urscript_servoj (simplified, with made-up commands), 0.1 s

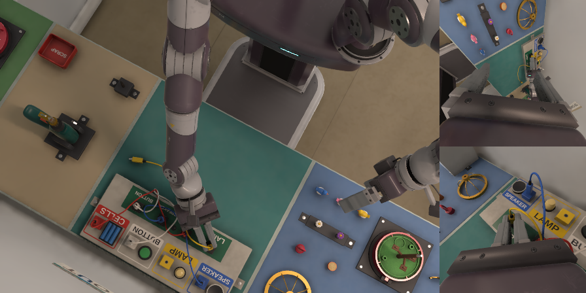R joints -22 67 60 17 -61 -25 -140, 577 109 61, 50 60 -62, 77 -64 1, 12. L joints 53 28 15 125 72 37 120, 339 347 258, 45 -36 -82, 73 -38 57, 94. Torso joints 824. Base. Camera 606 147 1385, -19 -10 -98, -48 87 1
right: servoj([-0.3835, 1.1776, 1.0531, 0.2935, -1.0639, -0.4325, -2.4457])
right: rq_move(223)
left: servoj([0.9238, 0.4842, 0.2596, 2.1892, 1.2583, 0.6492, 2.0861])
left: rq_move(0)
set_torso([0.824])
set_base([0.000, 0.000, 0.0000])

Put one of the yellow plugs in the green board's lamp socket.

right: servoj([-0.3846, 1.1505, 1.0536, 0.3269, -1.0845, -0.4189, -2.4273])
right: rq_move(255)
left: servoj([0.9233, 0.4783, 0.2589, 2.1944, 1.2584, 0.6490, 2.0865])
set_base([0.000, 0.000, -0.0003])
